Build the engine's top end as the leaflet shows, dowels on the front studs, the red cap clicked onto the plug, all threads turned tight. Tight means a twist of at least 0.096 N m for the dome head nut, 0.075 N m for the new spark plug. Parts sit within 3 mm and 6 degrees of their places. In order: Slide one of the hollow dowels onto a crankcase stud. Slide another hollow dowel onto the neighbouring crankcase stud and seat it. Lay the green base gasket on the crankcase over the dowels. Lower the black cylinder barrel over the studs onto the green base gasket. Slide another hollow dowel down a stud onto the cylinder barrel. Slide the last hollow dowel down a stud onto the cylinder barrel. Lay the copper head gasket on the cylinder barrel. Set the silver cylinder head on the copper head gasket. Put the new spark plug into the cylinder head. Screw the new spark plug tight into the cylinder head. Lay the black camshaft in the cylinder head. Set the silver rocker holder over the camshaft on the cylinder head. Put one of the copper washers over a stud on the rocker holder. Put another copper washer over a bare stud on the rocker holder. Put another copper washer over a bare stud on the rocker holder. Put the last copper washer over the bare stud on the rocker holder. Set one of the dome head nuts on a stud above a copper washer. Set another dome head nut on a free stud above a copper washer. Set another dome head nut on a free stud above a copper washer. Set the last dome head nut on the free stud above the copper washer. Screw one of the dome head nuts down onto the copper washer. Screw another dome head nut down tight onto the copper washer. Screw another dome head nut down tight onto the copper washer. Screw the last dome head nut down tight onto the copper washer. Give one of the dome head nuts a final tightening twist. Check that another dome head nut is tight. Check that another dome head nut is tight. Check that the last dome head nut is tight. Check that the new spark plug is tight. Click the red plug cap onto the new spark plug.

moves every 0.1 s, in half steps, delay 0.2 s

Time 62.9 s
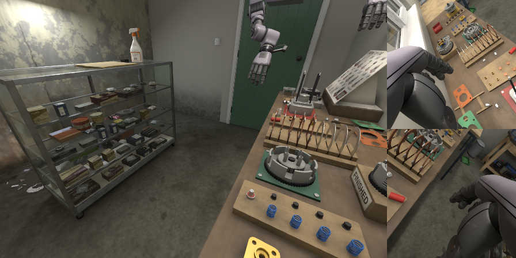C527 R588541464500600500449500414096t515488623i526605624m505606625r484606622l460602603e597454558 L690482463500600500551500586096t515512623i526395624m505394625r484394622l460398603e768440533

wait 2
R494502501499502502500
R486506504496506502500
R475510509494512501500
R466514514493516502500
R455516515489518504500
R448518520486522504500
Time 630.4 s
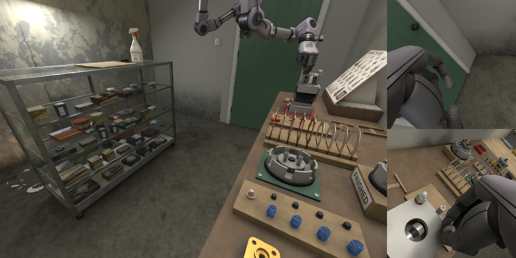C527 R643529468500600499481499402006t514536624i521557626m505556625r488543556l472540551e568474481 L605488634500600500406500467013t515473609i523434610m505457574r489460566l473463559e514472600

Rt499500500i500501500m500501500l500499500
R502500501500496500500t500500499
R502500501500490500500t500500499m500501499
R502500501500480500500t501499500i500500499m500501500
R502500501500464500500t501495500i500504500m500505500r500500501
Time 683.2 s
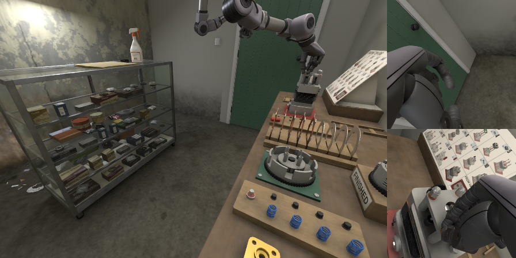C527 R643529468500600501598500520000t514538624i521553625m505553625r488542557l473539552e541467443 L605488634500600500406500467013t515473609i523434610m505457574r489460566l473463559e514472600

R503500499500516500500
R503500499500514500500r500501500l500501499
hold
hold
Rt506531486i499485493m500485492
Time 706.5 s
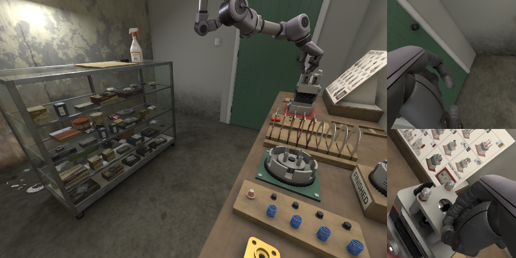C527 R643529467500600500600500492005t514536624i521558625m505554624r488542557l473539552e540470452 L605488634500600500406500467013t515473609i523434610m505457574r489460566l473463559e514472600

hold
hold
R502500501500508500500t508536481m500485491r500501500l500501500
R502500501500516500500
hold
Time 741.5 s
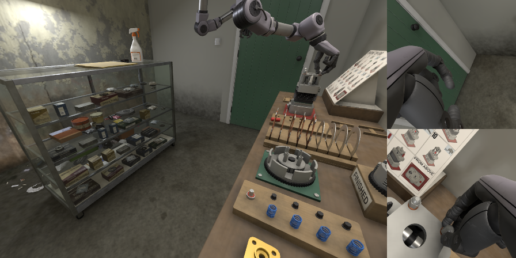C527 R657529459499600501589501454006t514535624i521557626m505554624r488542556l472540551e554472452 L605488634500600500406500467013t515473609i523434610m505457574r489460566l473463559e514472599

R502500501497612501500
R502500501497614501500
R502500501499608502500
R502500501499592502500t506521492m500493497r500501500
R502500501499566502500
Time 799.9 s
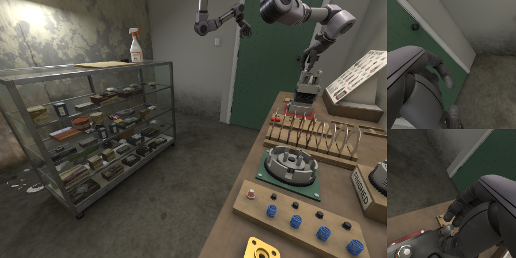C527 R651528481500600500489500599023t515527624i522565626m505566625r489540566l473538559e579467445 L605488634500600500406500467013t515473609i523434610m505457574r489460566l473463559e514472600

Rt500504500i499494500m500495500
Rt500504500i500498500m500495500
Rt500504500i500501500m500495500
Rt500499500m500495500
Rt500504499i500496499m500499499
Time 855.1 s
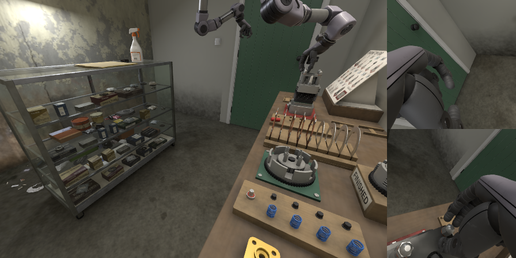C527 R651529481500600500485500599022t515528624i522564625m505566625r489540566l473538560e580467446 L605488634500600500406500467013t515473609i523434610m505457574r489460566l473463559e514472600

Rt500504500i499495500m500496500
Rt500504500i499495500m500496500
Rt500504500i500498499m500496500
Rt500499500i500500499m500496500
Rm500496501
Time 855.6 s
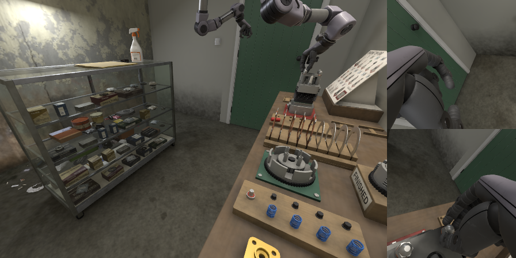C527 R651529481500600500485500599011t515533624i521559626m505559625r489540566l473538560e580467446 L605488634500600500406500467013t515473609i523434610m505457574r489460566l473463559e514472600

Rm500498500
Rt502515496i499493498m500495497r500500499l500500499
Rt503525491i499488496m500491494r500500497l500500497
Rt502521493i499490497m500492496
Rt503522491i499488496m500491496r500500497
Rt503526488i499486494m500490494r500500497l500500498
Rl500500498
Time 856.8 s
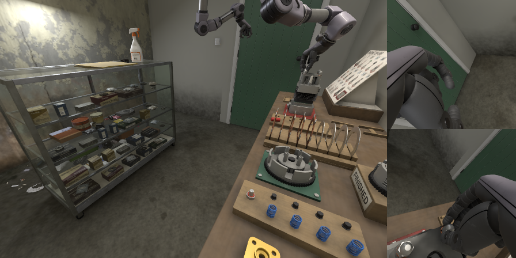C527 R651529481500600500487500599005t514536624i521558625m505555624r489541559l473538554e580467446 L605488634500600500406500467013t515473609i523434610m505457574r489460566l473463559e514472600

R499500502500522500500t506537481i498479491m500484491r500501498l500501498
R499500502500522500500t506537480
R500500500500520500500t507537480r500502499l500501499
R500500500500520500500
R499500502500522500500t507536481i498481491
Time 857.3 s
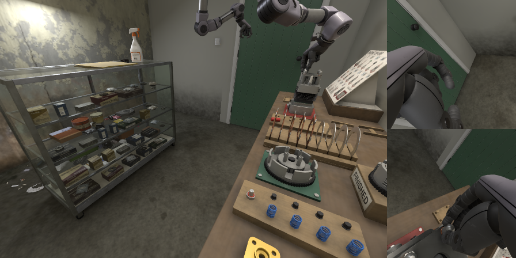C527 R651529481500600500506500600005t513536624i521558625m505555625r488542556l472540551e575467443 L605488634500600500406500467013t515473609i523434610m505457574r489460566l473463559e514472600

R499500502500520500500t506528487i499484493m500488493
R499500502500520500500
R501500503500520500500t507532484i499483492m500486492
R501500503500520500500t508536481i498481491m500485491
R500500500500522500500t508537480i498480491m500484491
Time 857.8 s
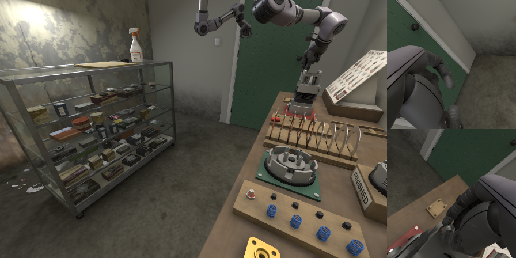C527 R651529481500600500526500597005t514536624i521558625m505555624r488543555l472540551e570467441 L605488634500600500406500467013t515473609i523434610m505457574r489460566l473463559e514472600

R499500502500522500500
R501500503498520499500
R501500503499520502500
R501500503500520500500
R499500502500520500500
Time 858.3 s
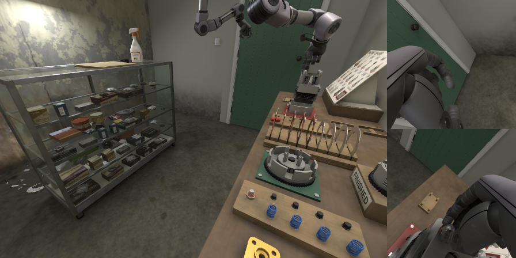C527 R651529481500600500542500591005t514537624i521558625m505555624r488543555l472540551e566468441 L605488634500600500406500467013t515473609i523434610m505457574r489460566l473463559e514472600

R499500502500520500500
R501500503500522500500
R501500503500522500500
R501500503500520500500
R501500503499520502500
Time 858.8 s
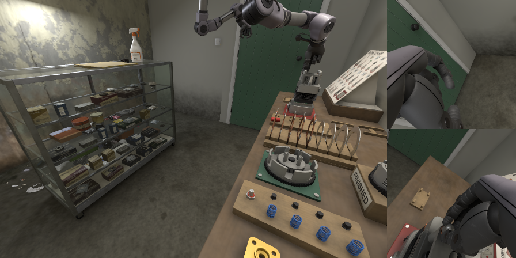C527 R651529481500600500561500579005t514537624i521558625m505555624r488543555l472540551e560469443 L605488634500600500406500467013t515473609i523434610m505457574r489460566l473463559e514472600

R501500503499520502500
R501500503500522500500
R501500503500522500500
R501500503500520500500i498479490m500485492
R501500503500520500500
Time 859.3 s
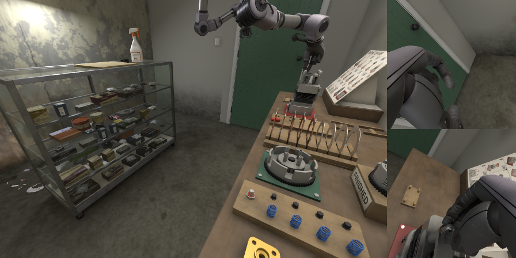C527 R651529481500600500574500567005t514537624i521558625m505555624r488543555l472540551e557470446 L605488634500600500406500467013t515473609i523434610m505457574r489460566l473463559e514472600

R501500503500520500500
R501500503500522500500
R501500503500522500500
R501500503499522502500
R501500503499520502500
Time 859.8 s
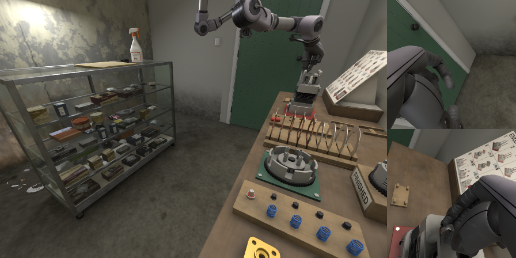C527 R651529481500600500586500552005t514536624i521558625m505555624r488543555l472540551e553471450 L605488634500600500406500467013t515473609i523434610m505457574r489460566l473463559e514472600

R501500503500520500500
R501500503500522500500
R502500501500520500500
R502500501499520502500
R502500501499522502500
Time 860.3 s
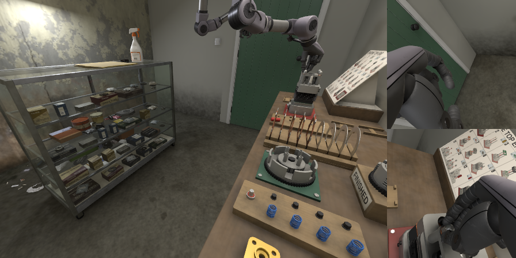C527 R651529481500600500595500532005t514536624i521558625m505555625r488543555l472540551e550473457 L605488634500600500406500467013t515473609i523434610m505457574r489460566l473463559e514472600

R501500503500522500500
R501500503500520500500
R503500503500514500500
Rt510537480i498479490m500486492
hold
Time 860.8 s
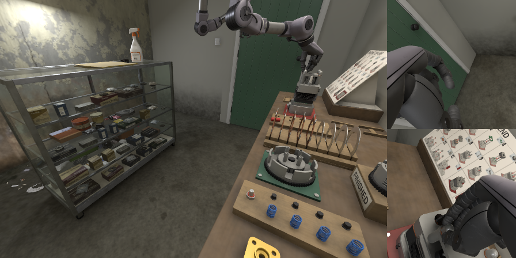C527 R651529481500600500599500516004t512537624i521557625m505555624r488543555l472540551e548473461 L605488634500600500406500467013t515473609i523434610m505457574r489460566l473463559e514472599

hold
Rt507526489i499486494m500491495
R501500503500498500500t501506498i500497499m500498499
R501500503500496500500t499500500i500501500m500501500
Rt500499500
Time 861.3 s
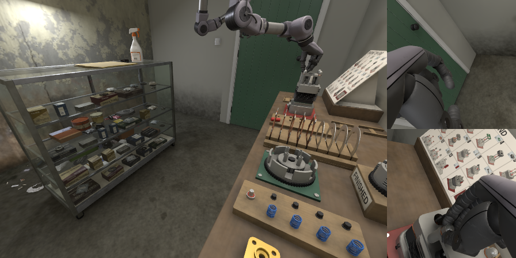C527 R651529481500600500599500515005t513536624i521558625m505554624r488543555l472540551e548474462 L605488634500600500406500467013t515473609i523434610m505457574r489460566l473463559e514472600

R502500501499492502500i500501500m500501500
R502500501500484500500t501500500i500501500m500501500
R500500500500468500500t501498499i500504500m500504500
R498500499500454500500t502494499i501507500m500509500r500498504l500499503
R500498500500466500500t502492499i501507500m500511500r500499505l500499504
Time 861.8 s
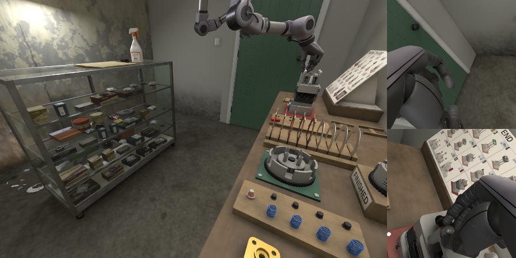C527 R651529482500600500596500529011t513533624i522560625m505558625r488543555l472540551e549473459 L605488634500600500406500467013t515473609i523434610m505457574r489460566l473463559e514472600

Rt502495500i500504500m500507500r500499505l500499504
Rt501499501m500502501r500499505l500499505
Rr500499505
Rr500499504l500499504
Rr500499503
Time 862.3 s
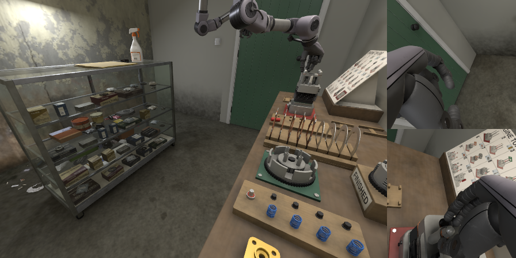C527 R651529482500600500590500543025t515526624i522567625m505567625r489541562l473539557e551472454 L605488634500600500406500467013t515473609i523434610m505457574r489460566l473463559e514472600

R501502498500480500500
R499502497502444501500
R500500496502418501500
R499498497502408501500
R500500500502408501500
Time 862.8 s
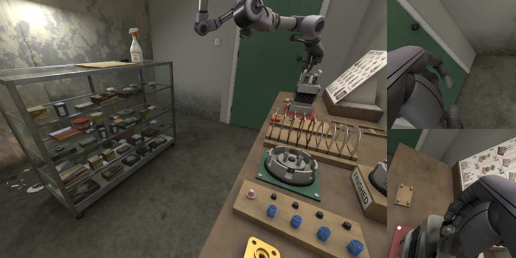C527 R651529481500600500576500565024t515527624i522567625m505566625r489540566l473538560e554471449 L605488634500600500406500467013t515473609i523434610m505457574r489460566l473463559e514472600

R501500498502410501500
R501498498502430501500
R502498501502464501500
hold
R499500502500498500500
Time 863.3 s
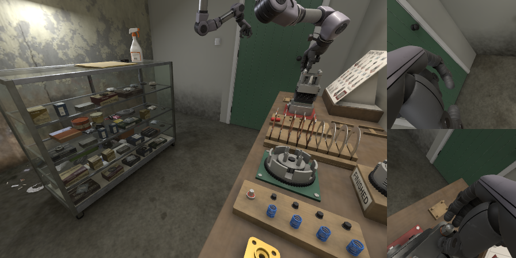C527 R651529481500600500511500599024t515527624i522567625m505566626r489540566l473538560e574467442 L606488634500600500406500467013t515473609i523434610m505457574r489460566l473463559e514472599

R500500500
hold
Rt500503500i500498500m500496500
Rt500505500i500496500m500494500
Rt500505500
Rt500504500i500496500m500494499
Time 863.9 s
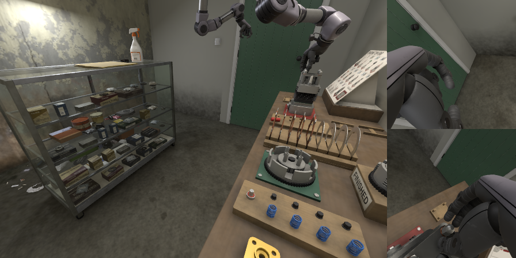C527 R651529481500600500511500599021t515529624i522566625m505564626r489540566l473538560e574467442 L605488634500600500406500467013t515473609i523434610m505457574r489460566l473463559e514472600

Rt500504500i500496500m500494500
Rt500504500i500496500m500495500
Rt500504500i500496500m500501500
Rt500501500i500501500m500498499
Rt501515495i499493498m500491496r500500498l500500499
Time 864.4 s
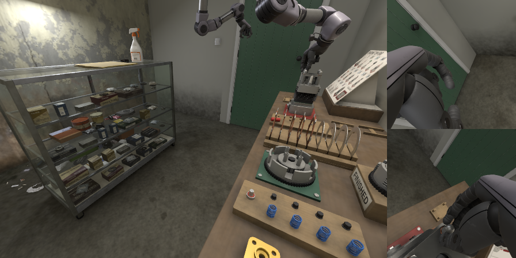C527 R651529481500600500511500599010t515534625i522560626m505558626r489540566l473538560e574467442 L605488634500600500406500467013t515473609i523434610m505457574r489460566l473463559e514472600

Rt503526488i499487495m500485493r500500497l500500497
Rt503528487i499486494m500486493
Ri499486495m500486493r500500497
Rr500500497l500500498
Rl500500498
Rr500500497l500500498
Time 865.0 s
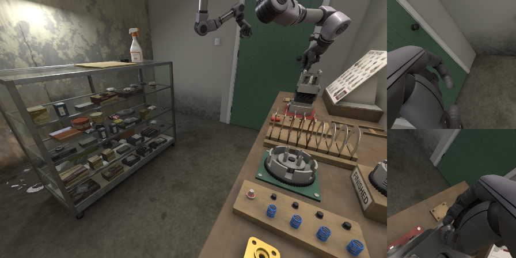C527 R651529481500600500511500599005t515537624i521559625m505555625r489540563l473538557e574467442 L605488634500600500406500467013t515473609i523434610m505457574r489460566l473463559e514472600

R500500500500504500500i499486494l500500498
R500500500500514500500r500501497l500501498
R500500500499520502500
R500500500499520502500t504527488r500501498l500501498
R500500500500520500500
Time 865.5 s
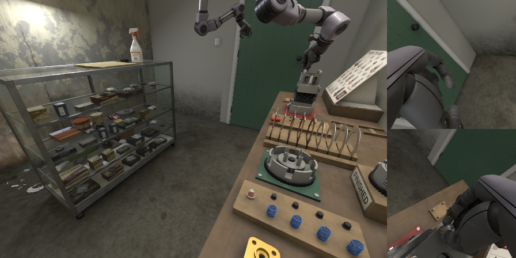C527 R651529481500600501515499599005t514537624i521558625m505555625r489540559l473538554e573467442 L605488634500600500406500467013t515473609i523434610m505457574r489460566l473463559e514472600

R500500500498520499500
R500500500498520499500t506527488i499487495r500501499l500501499
R500500500500522500500
R500500500500522500500t508531485i499485494m500484491r500502499
R500500500500520500500t508534483i499483493m500484491
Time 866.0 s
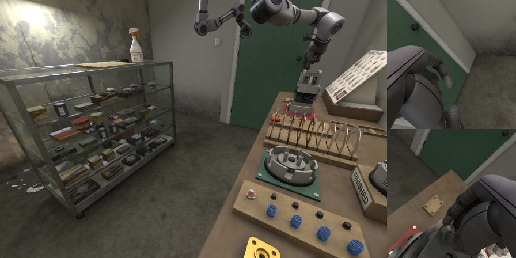C527 R651529481500600500533500594005t513536624i521558625m505556626r488542557l472539552e568467441 L605488634500600500406500467013t515473609i523434610m505457574r489460566l473463559e514472600

R500500500500516500500t508536481i498482492m500483490
Rt509537480i498481491m500482490
hold
hold
Rt504520492i499490496m500491495
